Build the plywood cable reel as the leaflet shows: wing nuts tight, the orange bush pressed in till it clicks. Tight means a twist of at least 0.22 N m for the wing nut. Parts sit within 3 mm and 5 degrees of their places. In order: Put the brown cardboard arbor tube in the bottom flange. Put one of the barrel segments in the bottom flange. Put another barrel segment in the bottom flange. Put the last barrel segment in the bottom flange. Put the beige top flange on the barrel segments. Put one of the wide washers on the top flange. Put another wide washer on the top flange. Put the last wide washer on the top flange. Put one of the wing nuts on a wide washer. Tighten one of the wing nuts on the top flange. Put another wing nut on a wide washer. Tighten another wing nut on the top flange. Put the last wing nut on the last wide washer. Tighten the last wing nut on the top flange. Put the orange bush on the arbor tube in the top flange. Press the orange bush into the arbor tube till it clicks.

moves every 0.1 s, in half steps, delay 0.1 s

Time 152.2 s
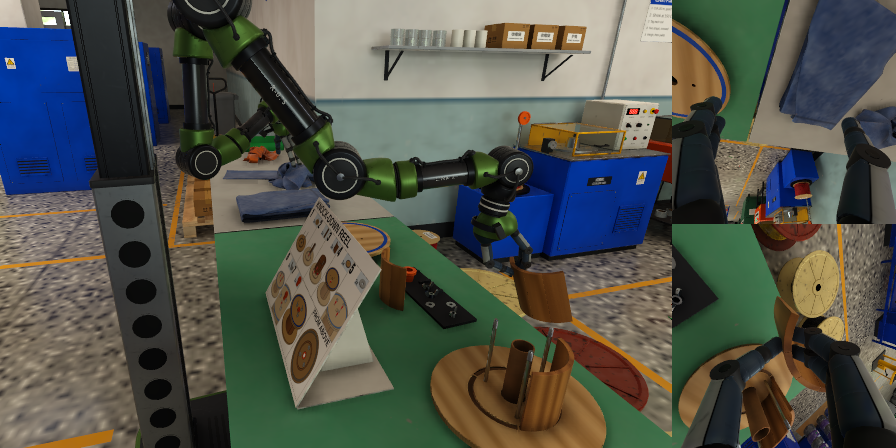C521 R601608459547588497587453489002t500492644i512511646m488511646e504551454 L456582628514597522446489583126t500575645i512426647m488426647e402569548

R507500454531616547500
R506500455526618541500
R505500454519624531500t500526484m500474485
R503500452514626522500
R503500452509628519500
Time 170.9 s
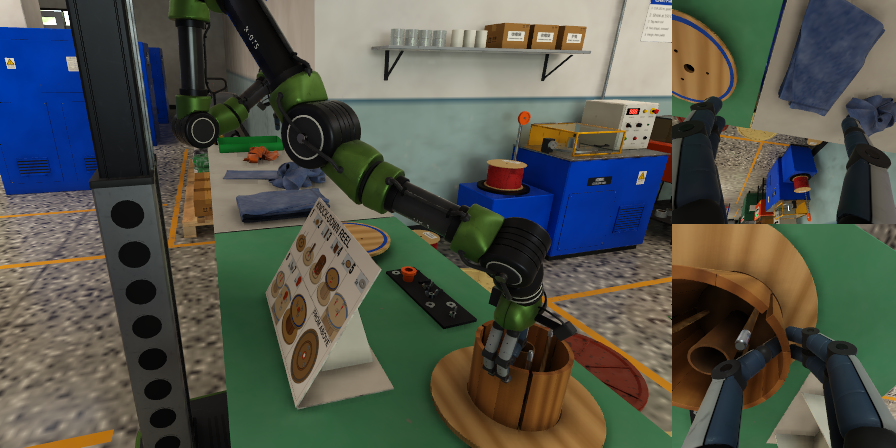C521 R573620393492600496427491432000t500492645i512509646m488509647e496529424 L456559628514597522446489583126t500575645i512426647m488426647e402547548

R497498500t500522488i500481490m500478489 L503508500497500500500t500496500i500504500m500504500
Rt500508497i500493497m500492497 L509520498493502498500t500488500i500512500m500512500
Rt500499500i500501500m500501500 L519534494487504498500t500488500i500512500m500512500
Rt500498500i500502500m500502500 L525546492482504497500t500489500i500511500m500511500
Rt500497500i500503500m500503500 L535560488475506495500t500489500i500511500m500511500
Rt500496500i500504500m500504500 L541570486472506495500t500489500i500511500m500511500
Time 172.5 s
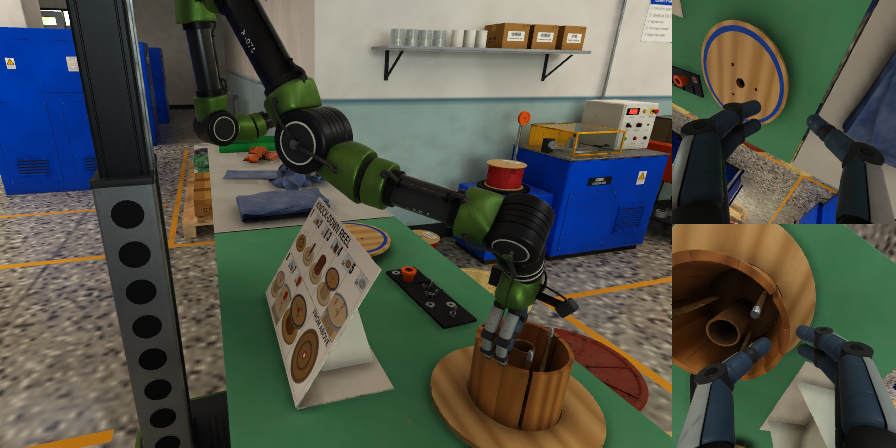C521 R572610397492600498435493424028t500477645i512522646m488522647e492533427 L480597619522593470458536583047t500532645i512468646m488468646e414547560

R456478635524388495500 L549586483468506491500t500504502i500498502m500498502
R454498639522386483500 L549584483470506489500i500498501m500498501
R453508631512390463500 L545580485471506491500
R452514627505396442500 L538572486475506493500
R449516624500400431500 L528562489481504493500
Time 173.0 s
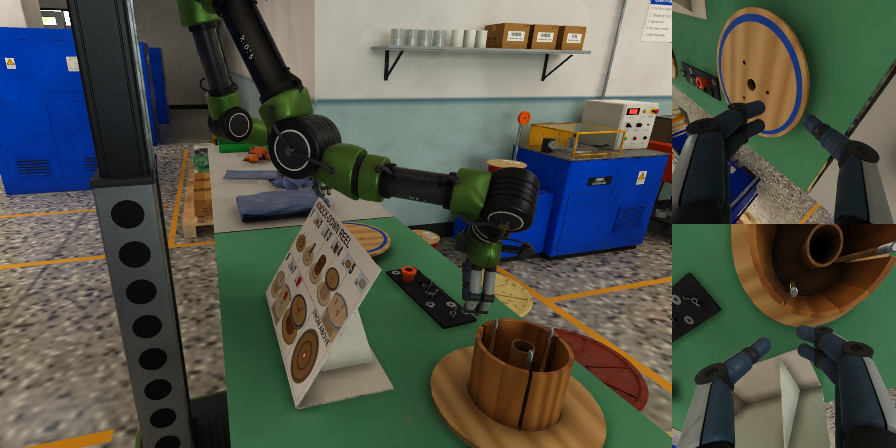C521 R564604422498600505502505400028t500477645i512522646m488522647e487537435 L490615615525582449465557575041t500530646i512471646m488471646e422545569

R449516627499400429500 L516550491488502495500t500501500
R449516630497396433500 L506536495
R451518633497392439500 L503522497
R453520637496388447500
R454520641496384456500
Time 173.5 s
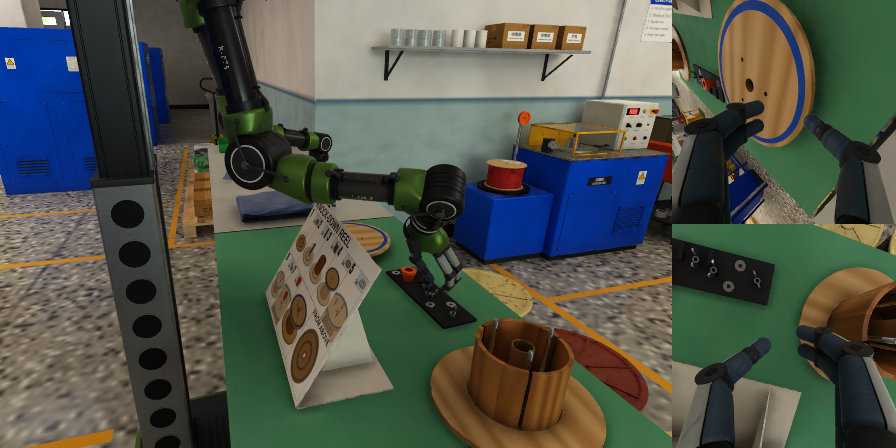C521 R555608448537591517567487427028t500477645i512522646m488522647e464546448 L494625613527576441468564569044t500531646i512470646m488470646e428543575

R452520646496382461500
R452520648495380467500
R452520648495378473500
R453520650494378478500
R455520649495378486500
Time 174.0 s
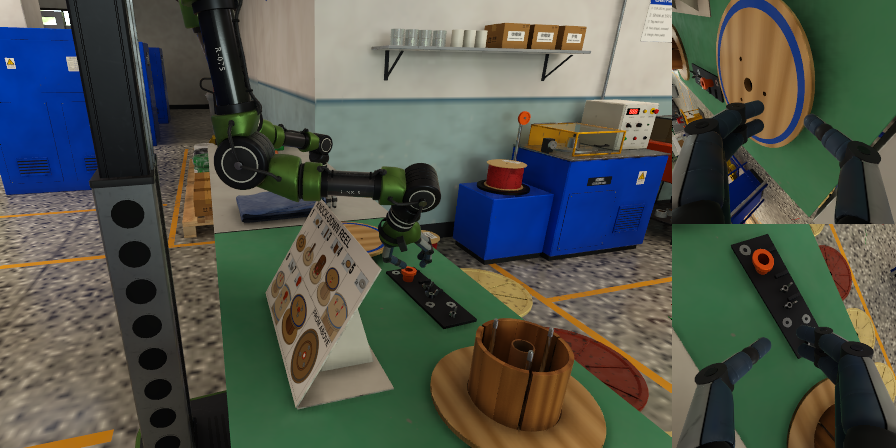C521 R546612478534582546593463498028t500477645i512522646m488522647e458546452 L495625613527577441468564570044t500531646i512470646m488470646e428543575

R457518649495376491500
R459518647493376498500
R460518646493378501500
R458518646502382490500
R455518646514386474500
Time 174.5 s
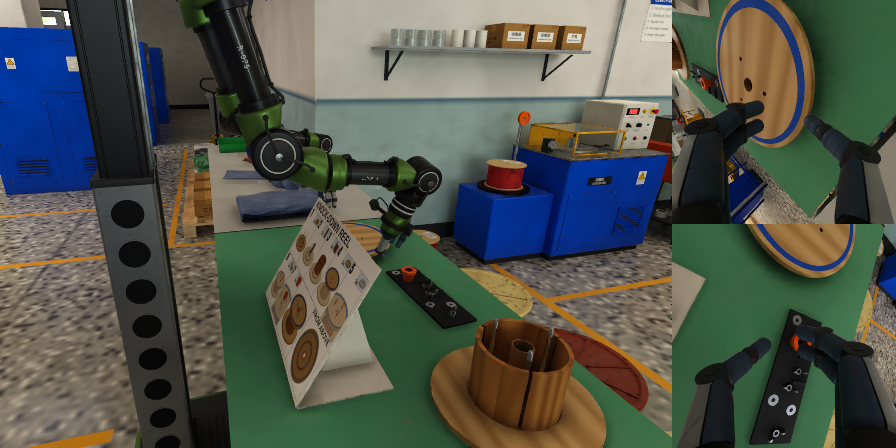C521 R537616509493583555559459569028t500477645i512522646m488522647e472543461 L495625613527577442468564570044t500531646i512470646m488470646e428543575

R452518643530394458500
R453520637539402447500 L496498498
R460526615539420450500
R469530589531440460500
R481526554520464474500
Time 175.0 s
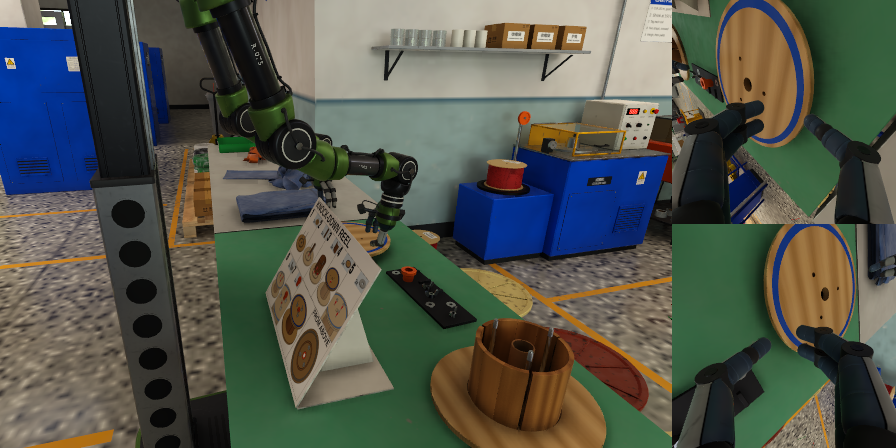C521 R528621538474579555487440579028t500477645i512522646m488522647e474541471 L494625614527577441468564570044t500531646i512470646m488470646e428543575

R491520526512482487500
hold
hold
hold
hold
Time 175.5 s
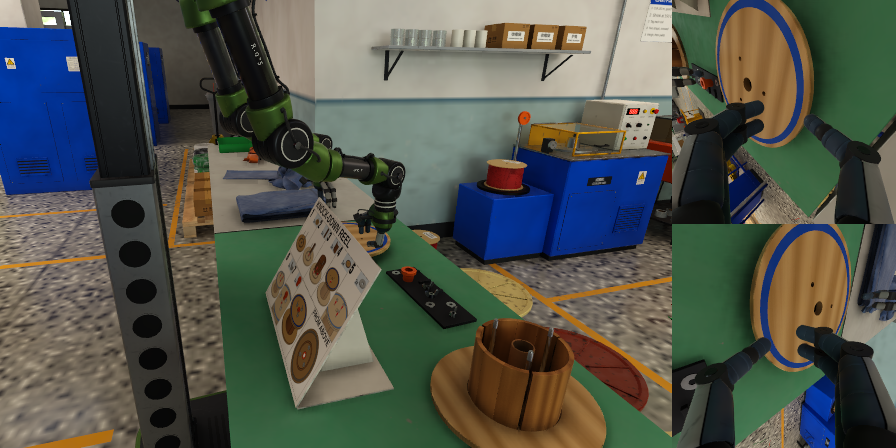C521 R526625545473577558468436570028t500477645i512522646m488522647e473541472 L495625614527577441468564570044t500531646i512470646m488470646e428543575

hold
hold
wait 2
R502500496
hold
hold
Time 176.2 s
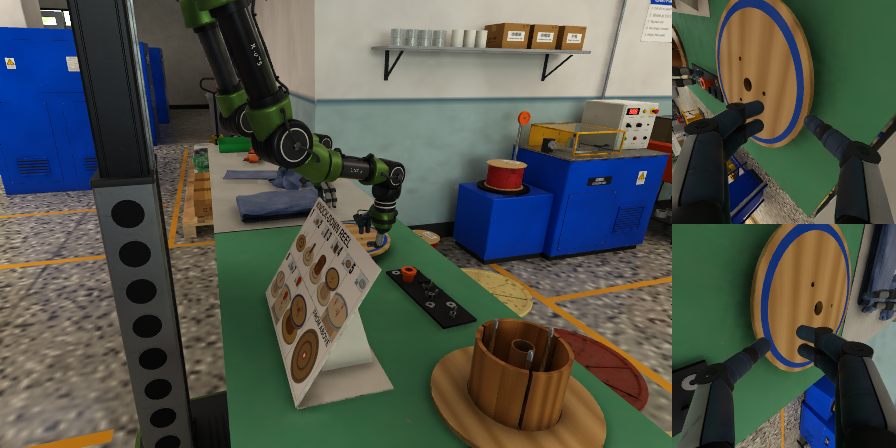C521 R526625545473577558468436570028t500477645i512522646m488522647e473541472 L494625614527577441468564570044t500531646i512470646m488470646e428543575

hold
hold
Rt500492500i500508500m500508500
hold
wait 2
Rm500501500
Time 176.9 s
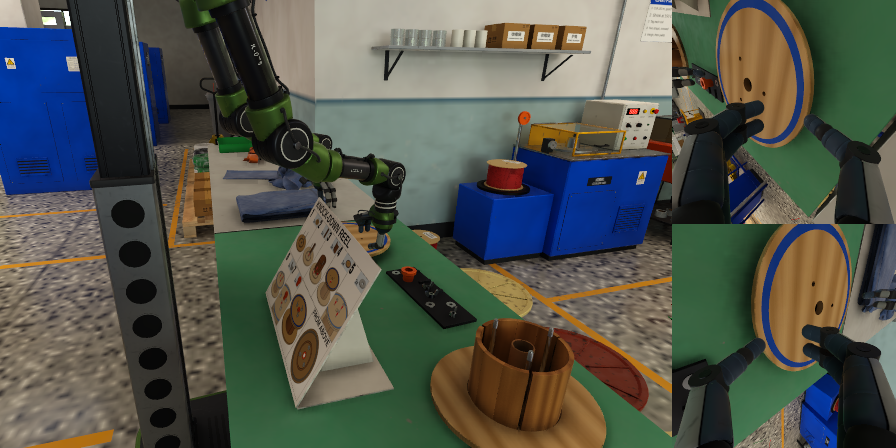C521 R526625545473577558468436570042t500470645i512529646m488529647e473541472 L494625614527577441468564570044t500531646i512470646m488470646e428543575

hold
R499510496 L499510498
R499530496 L500530497
R499552496 L500552494
R497568497 L500568494
R495568504 L502568487
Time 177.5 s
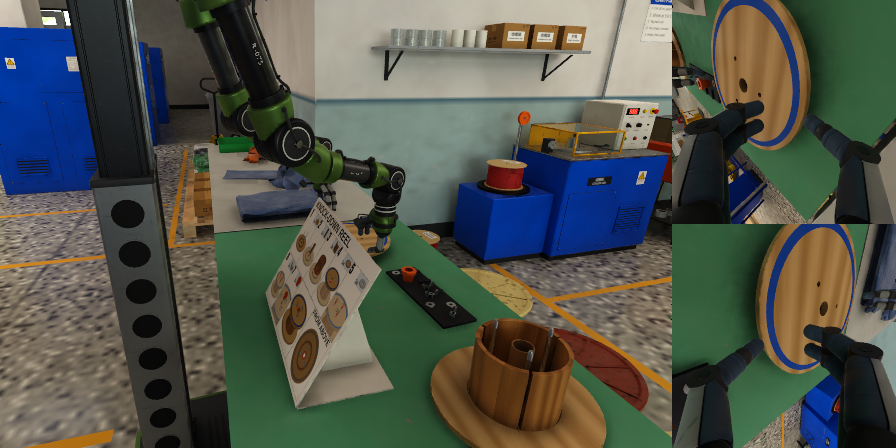C521 R526629544473577558468436570044t500469645i512530646m488530647e474541473 L495629613527576441468564570044t500531646i512470646m488470646e429542576

R491556514 L508556479
R487538525 L512536468
R482520531 L515518463
R482508529 L512506465
L506500476
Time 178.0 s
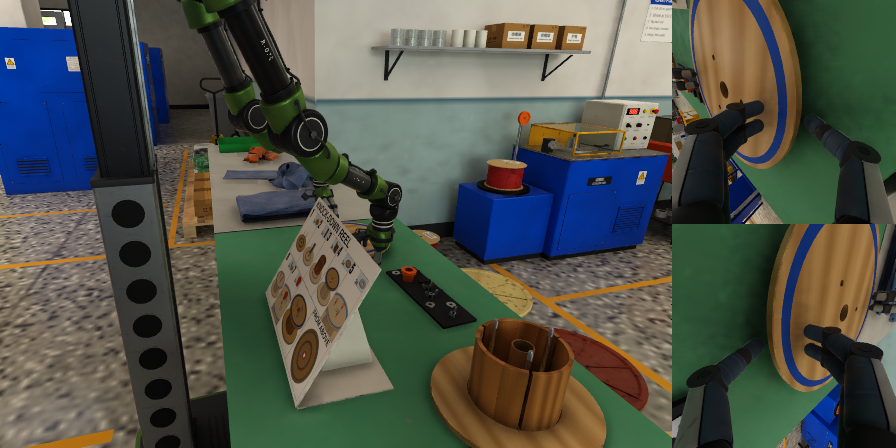C521 R525640548473577558468436570044t500469645i512530646m488530647e480537480 L497640609527576441468565569044t500531646i512470646m488470646e434540579

R492498507
L500498494
hold
hold
hold
hold
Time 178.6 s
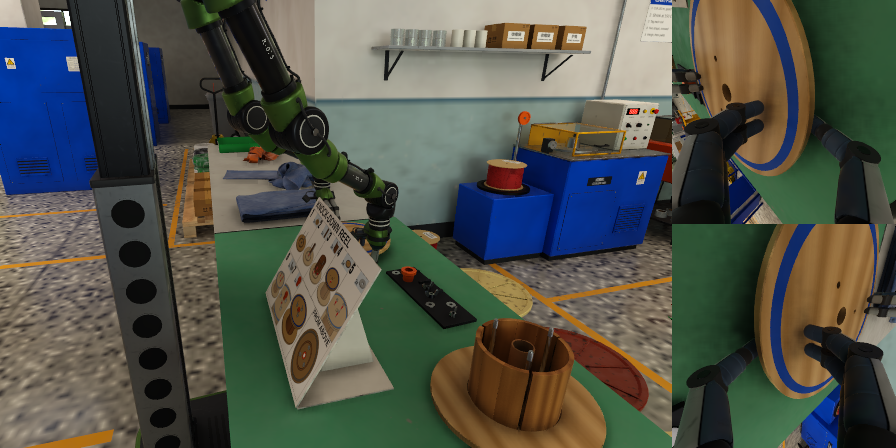C521 R523640550473577558468436570044t500469645i512530646m488530647e481536482 L498640607527577441468564570044t500531646i512470646m488470646e433541577

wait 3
Rt500505500i500495500m500495500 Lt500495500i500504500m500504500
hold
Rt500505500m500495500 Lt500495500i500504500m500504500
Rt500499500i500495500m500495500 L500496497t500500499i500504500m500504500
Ri500495500m500495500 Li500504500m500504500
Rm500495500 Li500504500m500504500
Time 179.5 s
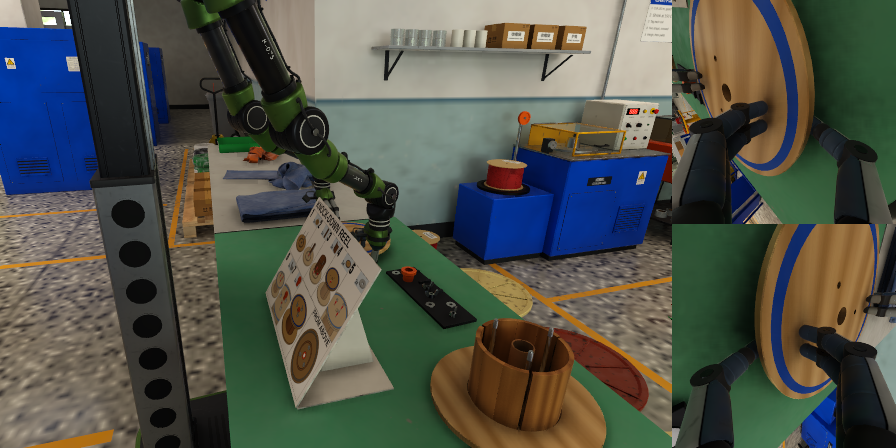C521 R523640550473577558468436570035t500471646i512523646m488523647e481536482 L498640607527576441468564570036t500529645i512476646m488476646e433541577

Ri500495500m500495500 Li500504500m500504500
Ri500495500m500495500 Lt500501500i500504500m500504500
Ri500499500m500499500 Li500504500m500504500
Rt500506499i500497499m500497499 Li500504500m500504500
Rt500507498m500496498 Lt500497500i500501500m500501500
Rt500507498i500496498m500495498 Lt500494499i500503499m500503499
Rt500507498i500494498m500494498
Ri500493498m500493498 Lt500493498i500505498m500505498
R499486498t500508498i500493498m500492498 L497486497t500493498i500506498m500506498
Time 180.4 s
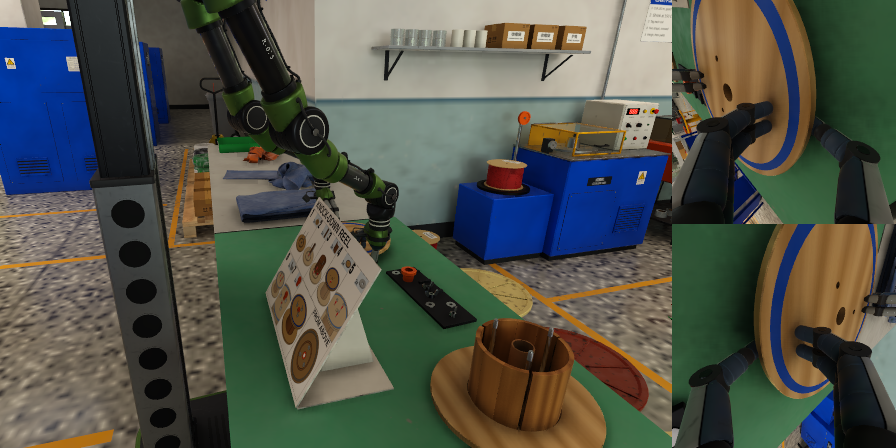C521 R523640550473576559468435569031t500472645i512520646m488520646e481536482 L498640607527576441468565569032t500529645i512480647m488480647e433541577

R499462498t500509498i500492498 L497462497t500492498i500507498m500507498
R503432495 L503432495t500491498
R511408488t500511497m500492498 L509408489
R526392475 L524390476t500489497i500507498m500507498
R545384461t500513496i500492497m500491497 L544382462
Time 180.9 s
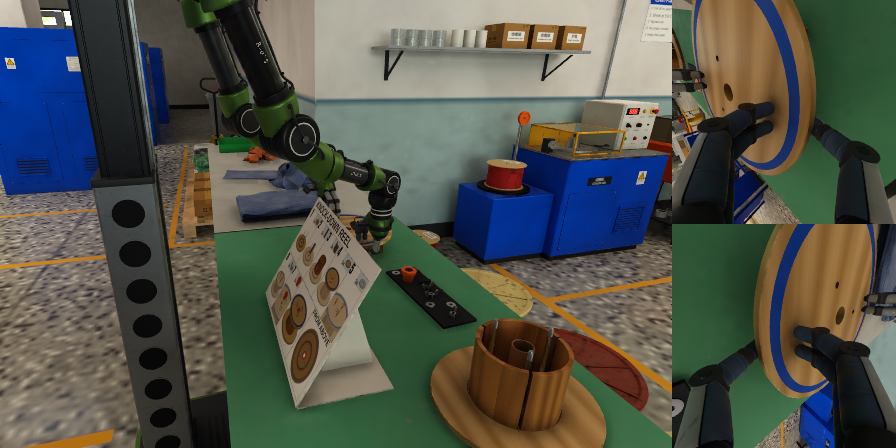C521 R525630550473576559468435569030t500472645i512519646m488519646e476539477 L499630606527576441468565569030t500529645i512481646m488481646e430543574

R568382444 L568380444t500487497i500508498m500508498
R587382426 L590382429
R600388407 L600388410
R604396391 L604394394
R598406375 L596404376
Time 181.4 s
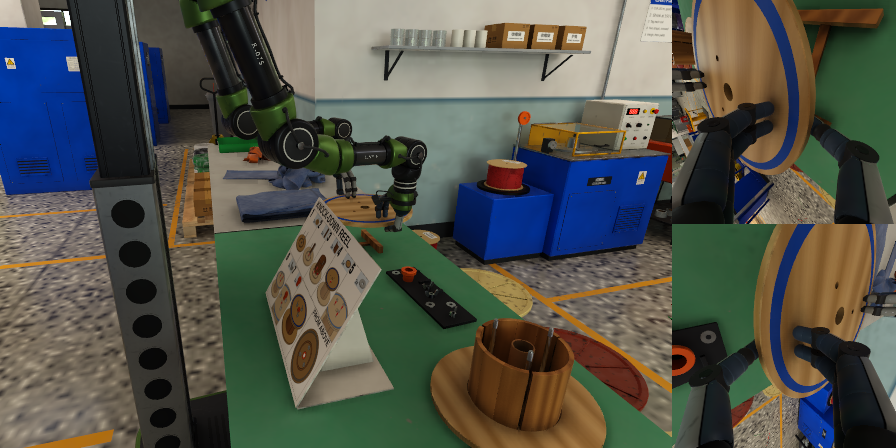C521 R540607537473576560469435569029t500472645i512518645m488518646e476541470 L514607593527576441468565569030t500528645i512481646m488481646e430543569

R590416360 L589416361
R578428347 L577428348
R570440337 L569438339
R564452330 L561448333
R558458327 L557456328
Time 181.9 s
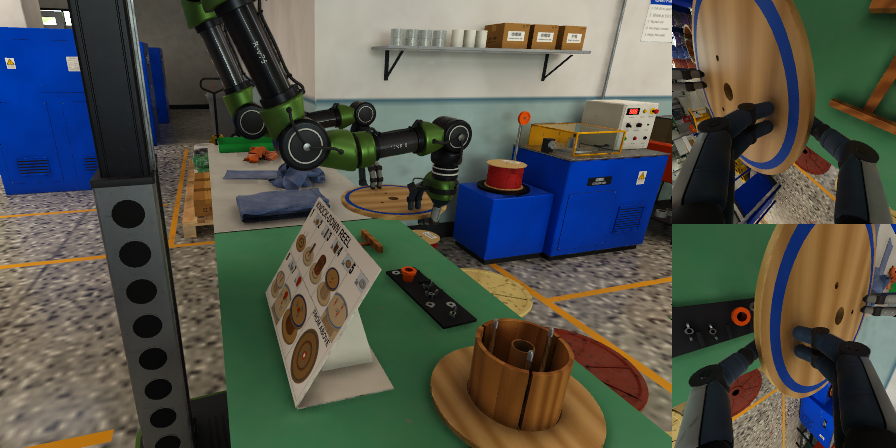C521 R557592508473575560469434569029t500472645i512518645m488518646e483540463 L532591564527576441468565569030t500528645i512481646m488481646e438542564

R556462324 L553460326
R553464324 L553462326
R550464323 L549464325
R549464322 L547462326
R543462321 L540460324
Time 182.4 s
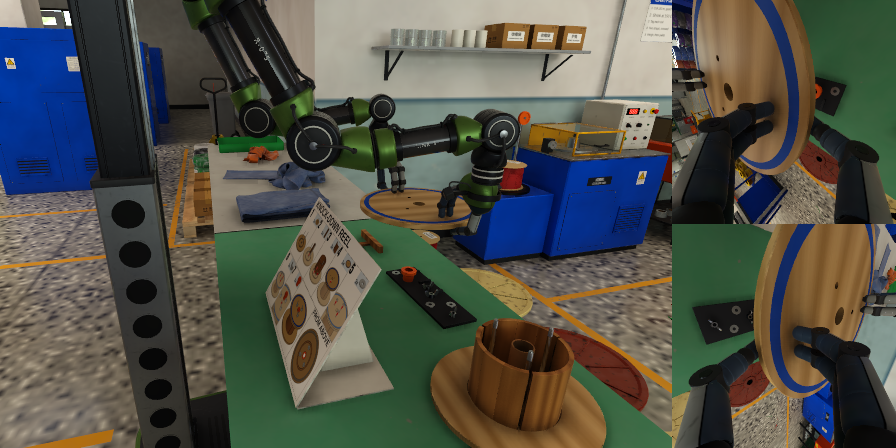C521 R569584473473575560469434568029t500472645i512518645m488518646e491537453 L543584529527576441468565569030t500528645i512481646m488481646e446539554

R535460321496498498500 L532458324503498500500
R526456320 L520456323504498502500
R516454321496496498500 L509454322
R505452323 L496450323504496502500
R495450324496496498500 L486448323
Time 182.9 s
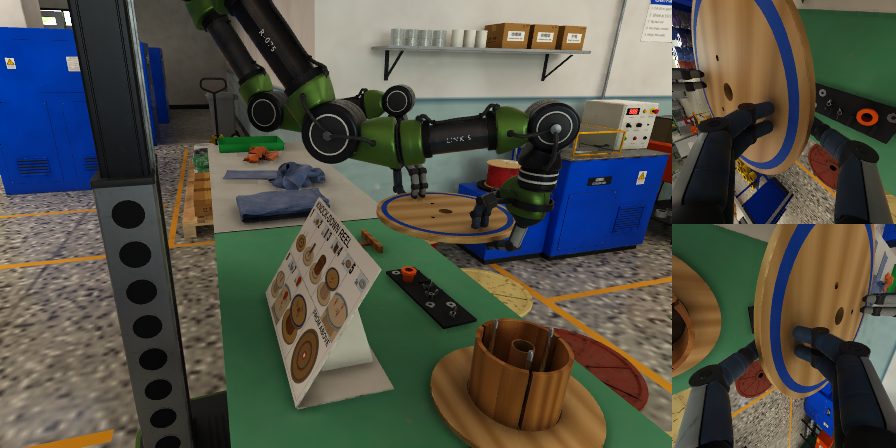C521 R575577437472575560468434568029t500472645i512518645m488518646e501530439 L549576493528576442468565569030t500528645i512481646m488481646e456533541

R486448329495494497500 L475448325503494500500
R479446333495494497500 L467448332501494502500
R477452352496494498500 L465452350501494502500
R477460379496496498500 L468458379
R483470417496496498500 L476470418
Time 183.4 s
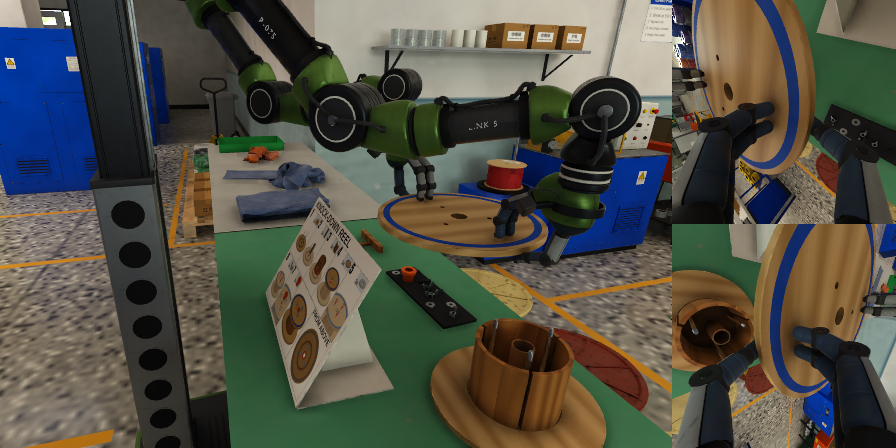C521 R573567404470575559466434567029t500472645i512518645m488518646e506522424 L545567459530576443465565568030t500528645i512481646m488481646e460526525

R489482454 L486482457
L493490482
hold
R497494500495500497500t500513496i500493499
L496496501504498502500
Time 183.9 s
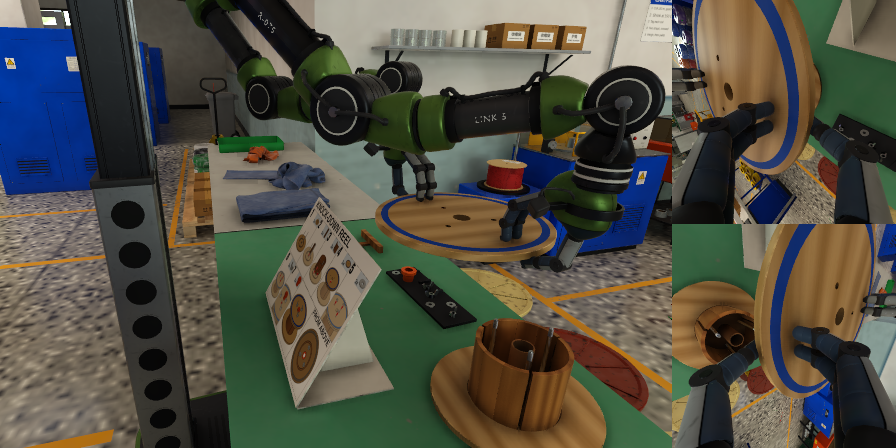C521 R572565396469575559465434566029t500472645i512518645m488518646e507518418 L543564451530576443465565567029t500528645i512481646m488481646e461523519

hold
hold
hold
hold
hold
R497496505 L495496507
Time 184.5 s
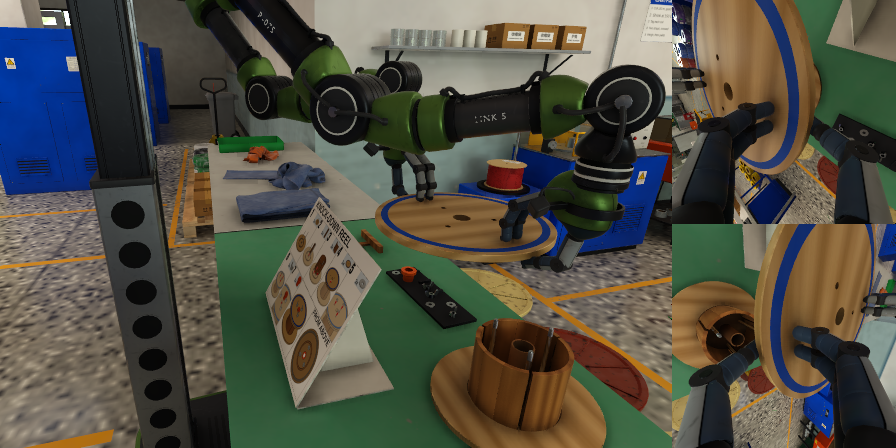C521 R572565395470575558465434567029t500472645i512518645m488518646e507518418 L543564451530576443464565568029t500528645i512481646m488481646e461523519

R495496507 L494496508
hold
hold
hold
hold
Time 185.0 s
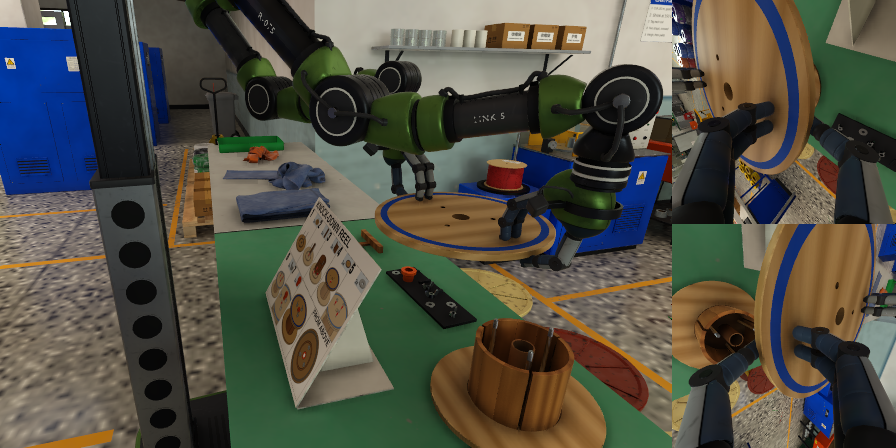C521 R571565396469575558465434567029t500472645i512518646m488518646e507519418 L543564451530576443464565567029t500528645i512481646m488481646e461523520

B499498502
B497492506
R496496501495500497500 B493484512
B490477518
B487470523
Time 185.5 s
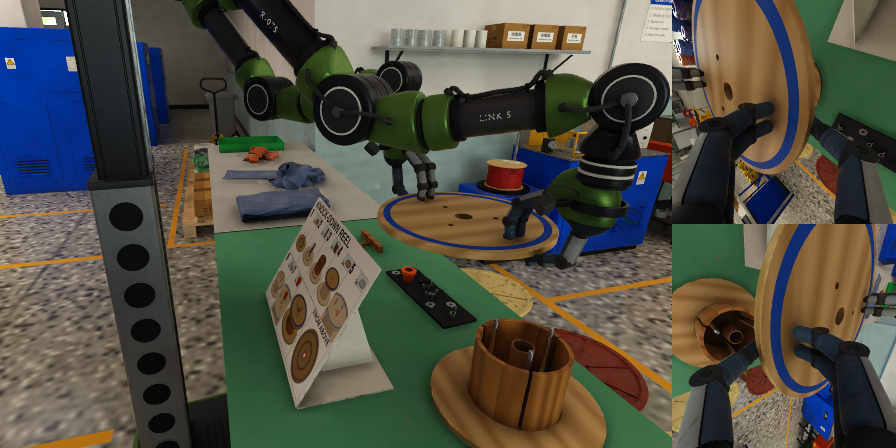C521 R574564396468576557463435566029t500472645i512518646m488518646e508519417 L544564451532576444462565566029t500528645i512481646m488481646e460523517

B484463528
R498498497495500497500 B482457532
B480453535
L498498504 B479450538
B479447540
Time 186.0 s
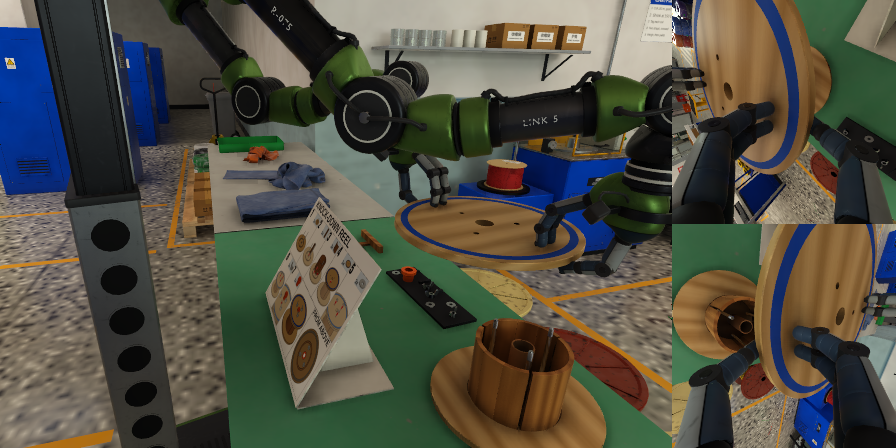C521 R584565391462576553456435561029t500472645i512518646m488518646e516519405 L548564441538576448455565562029t500528645i512481646m488481646e457523499

B479446541
B478446541
B479448540
B480450538
B481454535
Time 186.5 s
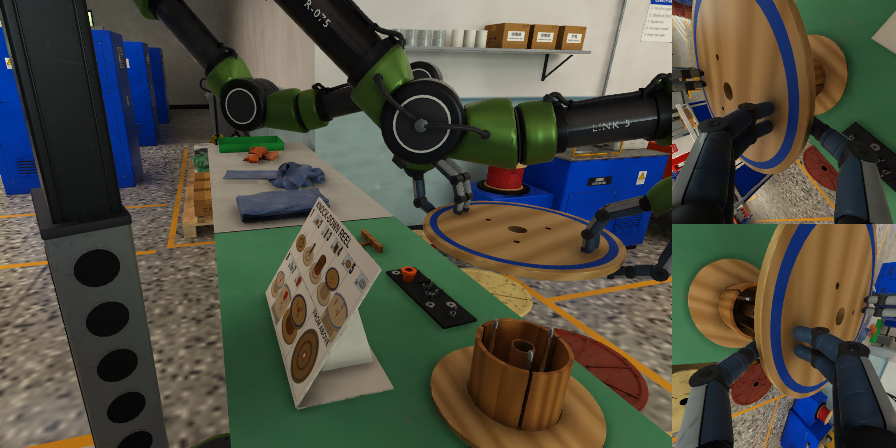C521 R601565387453576546446435553029t500472645i512518646m488518646e532519389 L557564431546576455445565553029t500528645i512481646m488481646e457523471

B482459531
B485465527
B488471522
B491478517
B494486511
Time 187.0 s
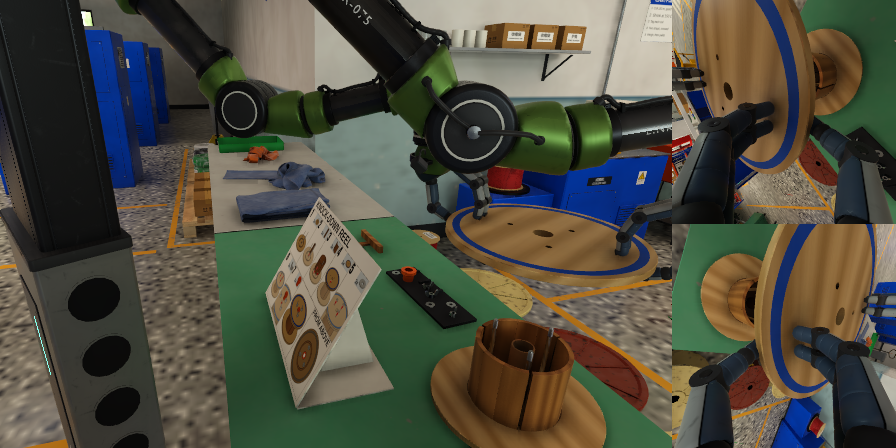C521 R610565386449576541441435548029t500472645i512518646m488518646e540519383 L562564426550576460441565548029t500528645i512481646m488481646e459523458

B497494505
hold
hold
hold
hold
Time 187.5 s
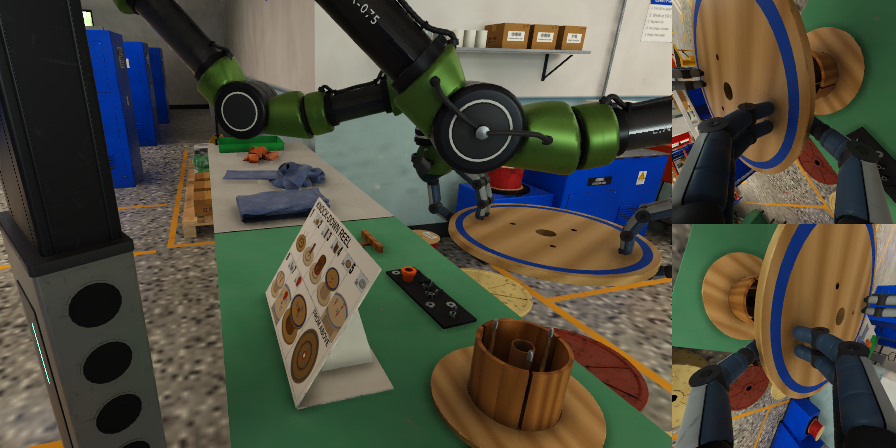C521 R610565387449576540441435547029t500472645i512518646m488518646e542519381 L562564427551576460440565547029t500528645i512481646m488481646e459523455

hold
hold
hold
hold
hold
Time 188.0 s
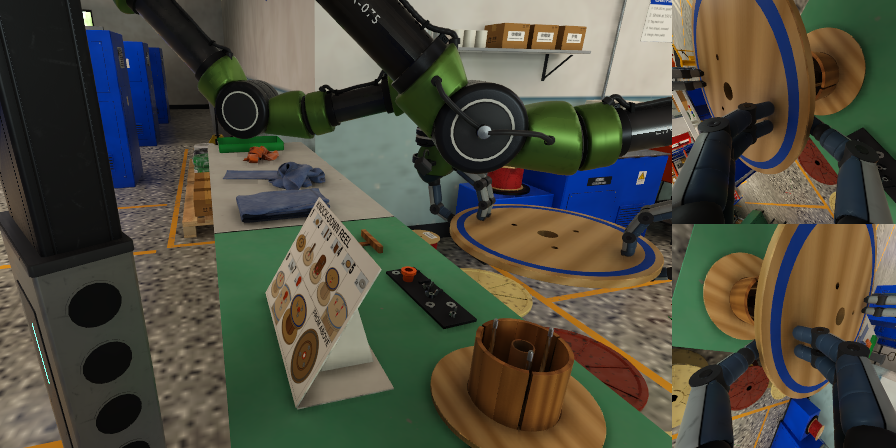C521 R611565386449576541441435547029t500472645i512518646m488518646e542519381 L563564425551576460440565547029t500528645i512481646m488481646e460523455

R494496502497500499500 L494498502
R496506499e506504498 L496506499e506506498
R497520497e506520498 L497520499e506520498
R497538499496500495500e502540499 L497538499e506538498
R497552499e500550500 L497552499e506548498
